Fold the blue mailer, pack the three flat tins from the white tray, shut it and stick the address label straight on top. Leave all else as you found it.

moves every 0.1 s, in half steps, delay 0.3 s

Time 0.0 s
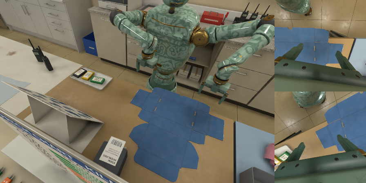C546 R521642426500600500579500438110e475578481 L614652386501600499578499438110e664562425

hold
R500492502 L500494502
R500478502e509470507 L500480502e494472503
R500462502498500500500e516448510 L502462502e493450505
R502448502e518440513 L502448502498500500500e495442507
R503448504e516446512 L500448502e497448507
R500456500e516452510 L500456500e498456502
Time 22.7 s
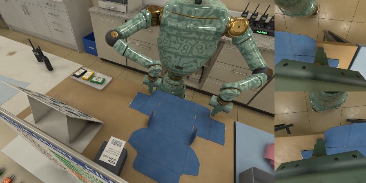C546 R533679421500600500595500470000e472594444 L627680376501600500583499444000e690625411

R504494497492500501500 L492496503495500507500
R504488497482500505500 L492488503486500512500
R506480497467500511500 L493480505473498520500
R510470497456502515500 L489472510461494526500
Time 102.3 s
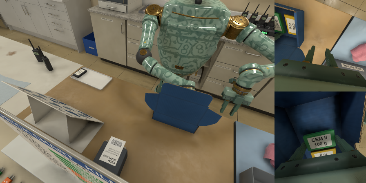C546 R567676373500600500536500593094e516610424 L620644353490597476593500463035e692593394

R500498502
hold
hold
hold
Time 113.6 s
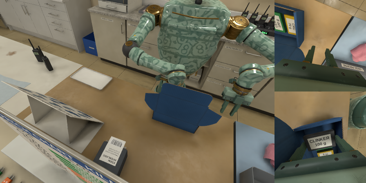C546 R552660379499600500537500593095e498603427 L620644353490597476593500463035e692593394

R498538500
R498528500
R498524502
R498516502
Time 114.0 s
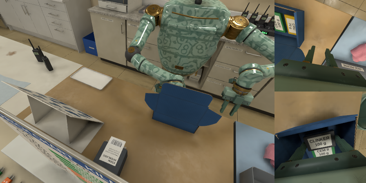C546 R552673379500600500537500593095e501610429 L620644353490597476593500463035e692593394

R498506502500500500510
R498500500500500500508
hold
hold
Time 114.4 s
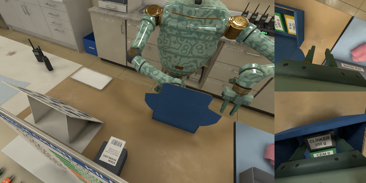C546 R552676379500600500537500593103e501612430 L620644353490597476593500463035e692593394

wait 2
R500452500 L483482496496522501503
R498404500498500500497 L464466491492546503500
R490384503498502498500 L454458491490556503500
R477394509495504495489e452448505 L456460492488556504500
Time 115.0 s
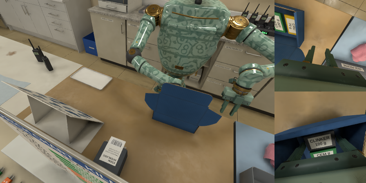C546 R552676379500600500537500593103e501611429 L620644353490596476592500462035e692593394

R450414518488510486500e423472538 L456458492489556506500
R425436525481514479489 L454458493489556506500
R408452532476516473500 L452458493489556506500
R404462533474516472488 L455458495491556505503
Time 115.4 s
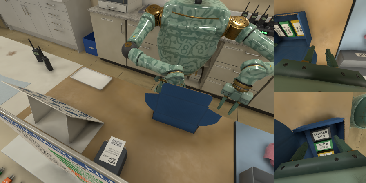C546 R549653380503600496539503592089e489600431 L611635351478594475570498428038e689592392

R404464533474518472500 L459460494491556505500
R404464533474518474488 L459460494488556504500
R402462533474518474500 L459458494488556504500
R402462533474518472489 L459458494489556506500
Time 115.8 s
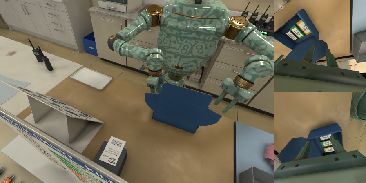C546 R529643386519595476551511586066e467602455 L601627349465592481535494407041e684592389

R402462533474518472500 L459460494489556506500
R407464530476516473500 L461464496491550505500
R440476517484510484500 L475474498494532503500
R477490506
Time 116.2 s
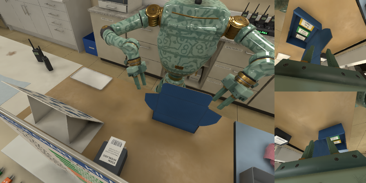C546 R509635393533583455564516575043e456597485 L592618348456589491495487401041e676591385

hold
hold
hold
hold
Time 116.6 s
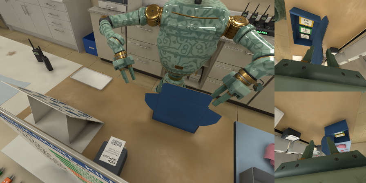C546 R498631396537575445569517570043e455592495 L588614347454588497476484404041e672590383

L500500502
hold
L500498502
hold
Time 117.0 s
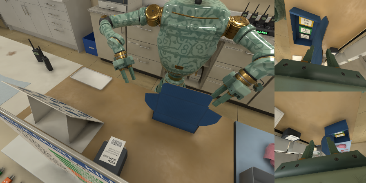C546 R498631396537575446569516570043e455592495 L588614347453588496476484404041e672590383

hold
hold
B498501505
B491505519
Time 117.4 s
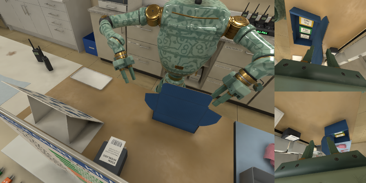C546 R498631396537575446569516570043e455592495 L588614347453588496476484404041e672590383

B483509536
B479511544
B481510541
B488506526
hold
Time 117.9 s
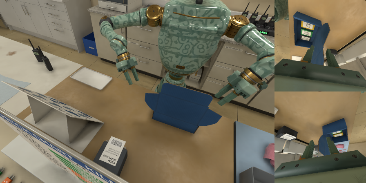C546 R509631393541575449564516575043e459592487 L602614351454589493483484403041e686590395

hold
hold
hold
hold
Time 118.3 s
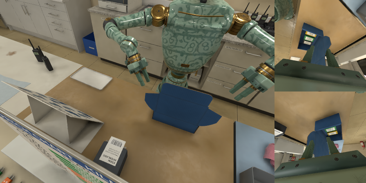C546 R518631392544575451559516579043e462592483 L614614355454588490489484402041e693590402

hold
hold
hold
hold
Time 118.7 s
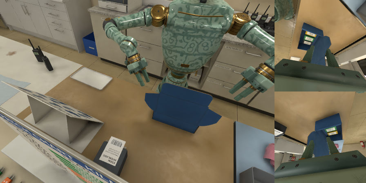C546 R519631392544575451559516579043e462592483 L614614355454588490489484402041e693590402

R491500477 L491522477
R481500452 L481544452
R477500439 L475556439
R477500441 L475556439
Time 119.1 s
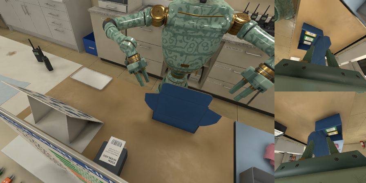C546 R518631391544575451559516579043e462593482 L614614355454588490489483402041e691591401

R476498445498500500500 L477554441498500502500
R478498449 L480550444
R487498466 L486532464
hold
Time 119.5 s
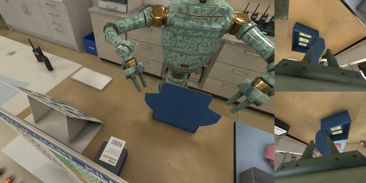C546 R513631379544575451559516579043e465597473 L608626342454589491489485402041e680596398

hold
R501498504
hold
hold
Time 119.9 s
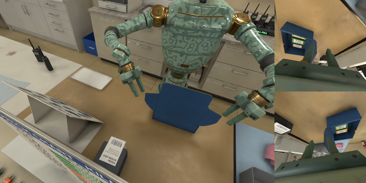C546 R511631373544575451559516579043e467599469 L606632336454588491489484402041e675597397

L500500500
R498498500
hold
hold
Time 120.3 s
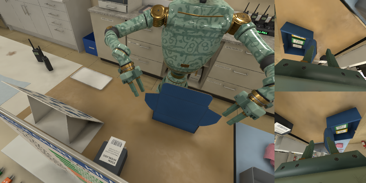C546 R511631373544575451560517579043e467599469 L606632336454588491489484402041e675597397

hold
hold
R525508494500496500496 L477510511500504498497
R549518489502492500484 L455520523500506498500
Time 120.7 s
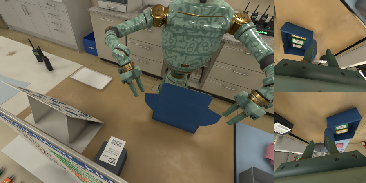C546 R510631373544575451560517579043e467599469 L606632336454588491489484402041e675597397

R551522488504494497500 L453524523502506498488
R538516494504496497487 L470518519504504497475
R523508507506498499500 L489510520506502497500
R515502516506496499487 L501502522508504497487
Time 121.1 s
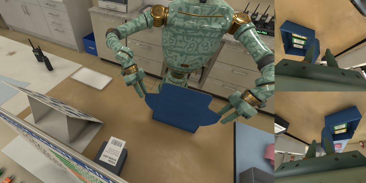C546 R518634371546575453557515581027e469601465 L599635339454589492486484402026e671599397

R509500521508496497500 L507500521508504497500
R509500521508500497500 L507500519506500497500
R513502522503522495500 L506500523504478499500
R518504524499546496500 L502500528501456504500
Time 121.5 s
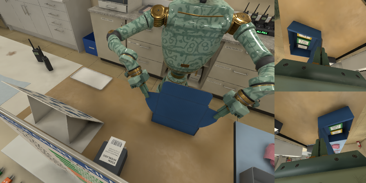C546 R522636373548577458555511583002e470602463 L598637343456590498483490402002e671599397

R522504525497556496500 L501502532501444504500
R524504523499558496500 L497502531501440504500
R525506517497558496500 L494504527501440506500
R526506514497558496500 L490504528501442506500
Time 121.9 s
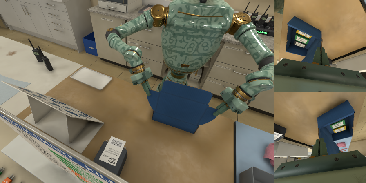C546 R525636378538575446575510565002e467601469 L599637349456589488509491401002e679601399

R528506512497558496500 L490504526503442506500
R528504510497558496500 L487504524503442506500
R527504506497556494500 L485504524503444506500
R529504502495556495500 L485504522503444506500
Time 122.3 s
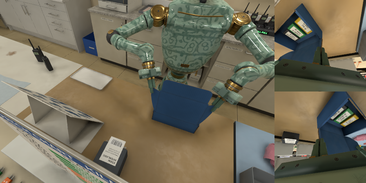C546 R530636381513572432596507527002e470606467 L597638354461587469552492415002e683603401

R530502496495558497500 L483504519503442506500
R530502496493556497500 L480504517503444508500
R526510500482550499500 L485512520494452513500
R526518510468540505500 L492522527480460517500
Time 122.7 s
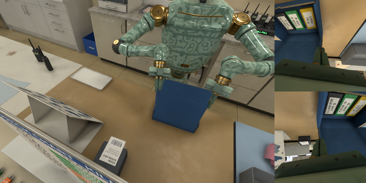C546 R536637382487570430599503484002e482617455 L594638358473585454583496444002e678603400

R521528521457524512500 L501532532467476521500
R515536530452508519500e504522526 L509540535457492521500
R507542533451494525500e481502523 L517548532450504518500
R502540528455490527500e484498516 L518546528453512513500
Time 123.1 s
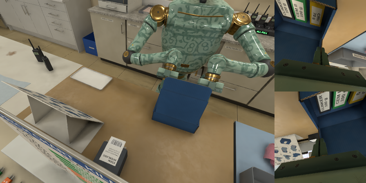C546 R541641384465554424590497456002e496630452 L592642363478573435595502470002e676610402

R500526516472492518500 L513532516471510506500
hold
L501506504
hold
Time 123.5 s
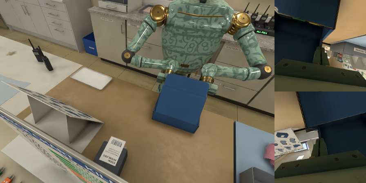C546 R542649389464523409593499463002e492629456 L595649368468545417593501464002e684619410

hold
hold
L501506504504500499510
L501504506504500499516
L501502506
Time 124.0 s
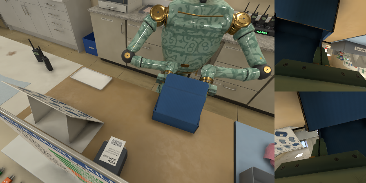C546 R542649389464522409593499463002e493629456 L595649368468544416594501465002e684620411

L503500508506500497503
L521500531530504483500
L542496552554512470505
L561478531551532460500
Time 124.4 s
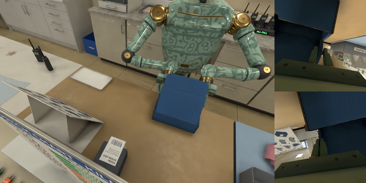C546 R542649389464523410593499463002e492629456 L595650369468546417594501465021e684620411

L568462492534554459506
L548446467524568460500
L518436461520572461507
L494428458518574461500
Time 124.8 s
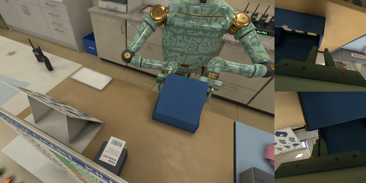C546 R542649389464523410593499463002e492629456 L604647376471575440586493450032e695606408

L480424461518576461507
L476424461518576461500
L471426466518574461508
L451438483517570463500
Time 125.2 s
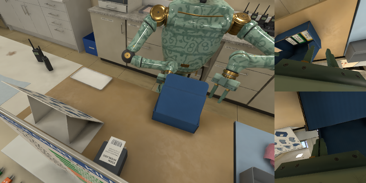C546 R542649389464523410593499463002e492629456 L608634367471590468545483412046e691588401

L429450500513562468505
L410470521509546476500
L402488535506530485505
L399498541504522487500
